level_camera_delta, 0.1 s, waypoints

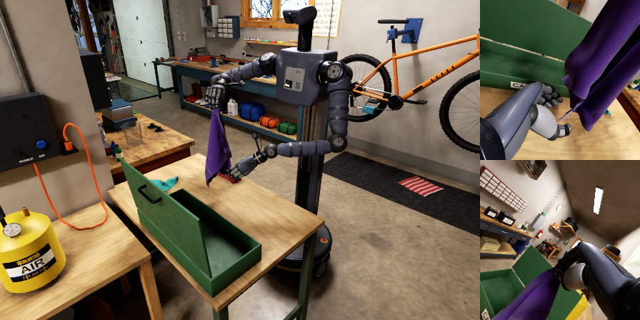R -116 398 1295, -13 74 -66, -14 -67 -72, 0, tips 17 47 121, 19 60 126, 4 55 125, -13 51 122, -27 54 109. L -56 719 1284, -62 56 55, 60 -10 79, 48, tips 15 -16 125, 21 -79 126, 4 -80 125, -13 -81 121, -28 -83 110. Base. Camera 926, -1 46 89, 100 2 0

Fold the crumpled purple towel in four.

R500500500500501500500t502519490i501481492m501494497r500500500l500500500 L484516514500500500501t500502500i500499500m500500500r500501500l500501500 B500500500
